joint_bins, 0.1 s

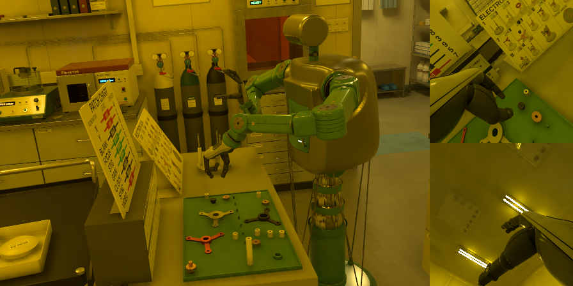R joints 41 70 -81 139 -105 -93 111, 377 -251 347, 93 0 36, -36 0 93, 96, tips 15 -12 123, 21 106 124, 4 106 125. L joints 89 58 -90 107 68 -50 40, 534 220 125, -4 -12 -99, -95 31 0, 14, tips 15 -27 124, 15 -67 125, 6 -43 74. Torso joints 327. Base. Camera 824 1593 702, -20 -93 -31, -97 23 -8

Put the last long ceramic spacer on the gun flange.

128 128 128 128 128 128 128 255 128 128 128 128 128 128 128 128 128 126 138 130 124 134 131 118 37 128 128 128 128 128 128 128 128 128 128 128 128 128
